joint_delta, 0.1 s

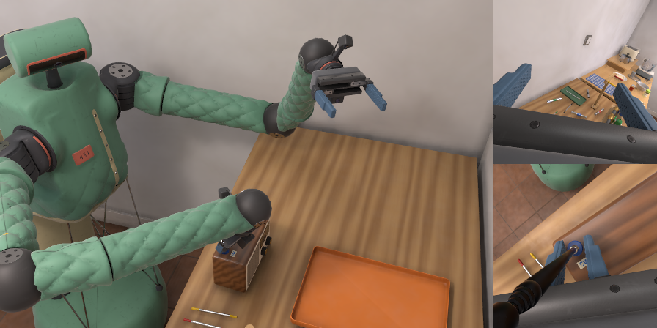R joints 109 40 -104 102 -52 93 -107, 696 -132 141, -43 11 -90, 24 97 0, 24. L joints 79 21 -32 92 -122 59 14, 937 32 535, 72 -69 -7, -68 -73 7, 110. Torso joints 484. Base. Camera 1190 -929 1171, -37 68 -63, 88 47 0

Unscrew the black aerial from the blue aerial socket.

R518542482534512387721500 B500500500
